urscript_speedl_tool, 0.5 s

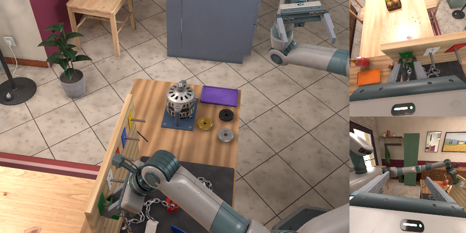R 408 664 936, -3 7 -100, -99 13 3, 128. L -179 911 513, -57 82 10, 17 0 99, 35. Base. Camera 1203, 0 73 68, 100 0 0

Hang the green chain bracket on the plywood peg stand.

speedl(in_tool([0.000, 0.000, 0.000, 0.00, 0.00, 0.00]), a=5) # right
rq_move(0) # right
speedl(in_tool([0.000, -0.001, 0.000, 0.00, 0.00, 0.00]), a=5) # left
rq_move(130) # left
set_base([0.000, 0.000, 0.000])
